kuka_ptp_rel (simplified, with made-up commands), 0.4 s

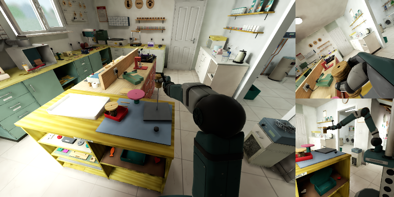R joints -4 19 99 -15 80, 761 91 1186, 71 65 -27, 68 -74 0, 43, tips 15 17 124, 21 74 125, 4 76 125. Torso joints 569. Base. Head 0 36. Camera 28 172 1537, 81 0 -59, -1 -100 0

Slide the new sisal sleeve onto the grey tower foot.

PTP_REL {A1 0.07, A2 0.54, A3 0.46, A4 -1.00, A5 -0.01}
GRIP(27.9)
